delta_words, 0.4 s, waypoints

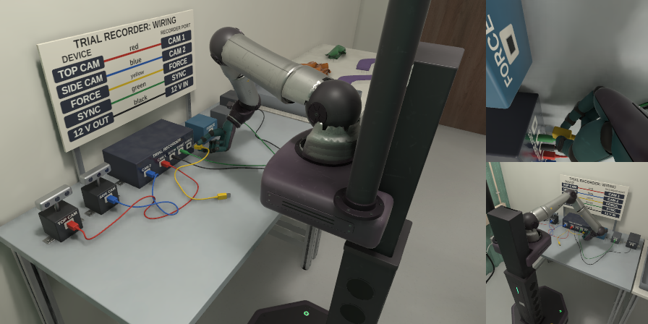R -129 650 1124, -89 12 -43, 18 98 -12, 1, tips 15 36 124, 16 58 125, 7 45 63, -10 42 56, -22 42 51. Base. Camera 1502, 2 54 84, 100 -3 0

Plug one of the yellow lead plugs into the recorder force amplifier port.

R left 2 down 4 away 3 tipaway 0 close 1t503516494i503485494m500500500r500501500l500500500 B500500500
